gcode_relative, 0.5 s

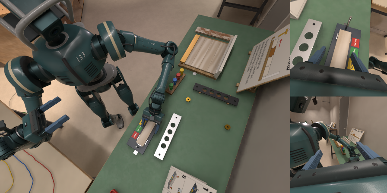R 320 -63 1247, -30 95 -7, 92 31 25, 110. L 441 202 873, 42 -51 -75, -77 -63 -1, 80. Base. Camera 616 209 1663, -43 6 -90, 39 91 -13

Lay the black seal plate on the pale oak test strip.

T2 G91 G1 X21.5 Y49.7 Z11.6 A0.0 B0.1 C18.9 S80.3
